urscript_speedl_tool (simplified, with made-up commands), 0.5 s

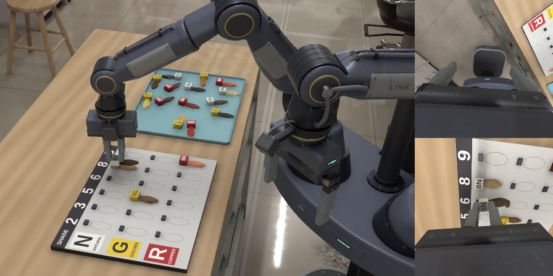R -195 831 1039, 0 100 0, 100 0 0, 19. L 163 595 655, 0 100 0, -59 0 81, 110. Camera 1748, 2 59 80, 100 -3 0

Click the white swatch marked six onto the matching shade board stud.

right: speedl(in_tool([-0.027, -0.027, 0.044, -0.01, 0.00, 0.30]), a=5)
right: rq_move(255)
left: speedl(in_tool([0.000, -0.001, 0.000, 0.00, 0.00, 0.00]), a=5)
left: rq_move(0)
